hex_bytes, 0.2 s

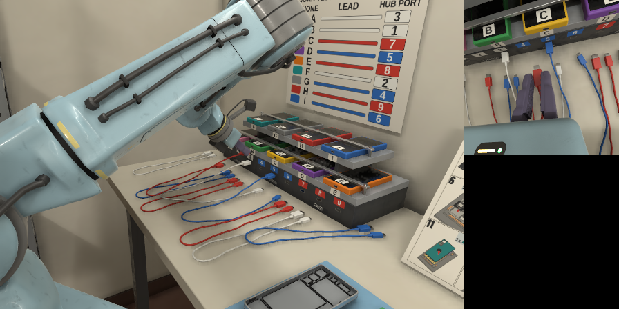R 39 280 808, 62 67 41, 55 1 -84, 11. Base. Camera 1213, 1 34 94, 100 -3 0

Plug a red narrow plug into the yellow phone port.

89A8B6952800800800E6F800800800
